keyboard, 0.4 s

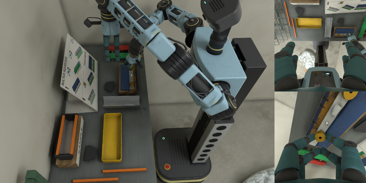R -28 1023 985, -14 97 22, -85 0 -53, 19, tips 19 -18 130, 19 17 130, -19 6 126, -19 -6 127. L -90 581 662, 0 100 0, -5 0 100, 112, tips 19 66 131, 19 -66 131, -19 -66 131, -19 66 131. Base. Camera 1125, 1 80 61, 100 -1 0

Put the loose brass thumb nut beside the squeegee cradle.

R> d35 w47 e46 x15
